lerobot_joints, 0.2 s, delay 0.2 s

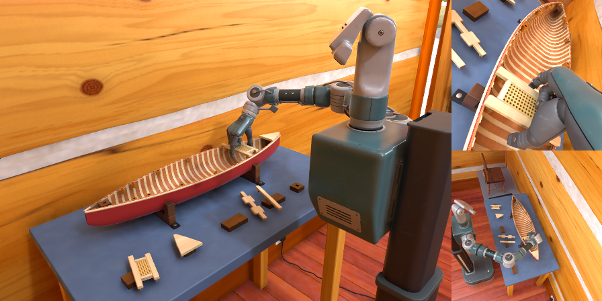R joints 94 42 -98 69 -50 71 109, 608 -151 106, 0 1 -100, 0 100 1, 54, tips 15 0 124, 15 94 125, 6 44 73, -10 40 65, -21 39 59. Torso joints 666. Base. Camera -299 711 650, 69 -60 -40, -66 -75 -3
{"j1.pos": 93.7, "j2.pos": 42.4, "j3.pos": -98.0, "j4.pos": 69.3, "j5.pos": -50.4, "j6.pos": 70.5, "j7.pos": 108.7, "grip.pos": 56, "thumb_x.pos": 15.1, "thumb_y.pos": -0.3, "thumb_z.pos": 124.3, "index_x.pos": 15.1, "index_y.pos": 94.0, "index_z.pos": 125.2, "middle_x.pos": 6.4, "middle_y.pos": 43.6, "middle_z.pos": 73.0, "ring_x.pos": -9.8, "ring_y.pos": 40.2, "ring_z.pos": 65.2, "little_x.pos": -21.1, "little_y.pos": 39.2, "little_z.pos": 58.7, "t1.pos": 665.7, "forward.pos": 0.0, "left.pos": 0.0, "turn_left.pos": 0.0}

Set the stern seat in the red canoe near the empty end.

{"j1.pos": 96.9, "j2.pos": 42.4, "j3.pos": -97.1, "j4.pos": 69.1, "j5.pos": -49.9, "j6.pos": 73.6, "j7.pos": 110.8, "grip.pos": 58, "thumb_x.pos": 15.2, "thumb_y.pos": -1.4, "thumb_z.pos": 124.3, "index_x.pos": 15.2, "index_y.pos": 95.5, "index_z.pos": 125.2, "middle_x.pos": 6.4, "middle_y.pos": 43.7, "middle_z.pos": 74.5, "ring_x.pos": -9.8, "ring_y.pos": 40.4, "ring_z.pos": 66.4, "little_x.pos": -20.8, "little_y.pos": 38.7, "little_z.pos": 59.6, "t1.pos": 665.7, "forward.pos": 0.0, "left.pos": -0.1, "turn_left.pos": 0.0}
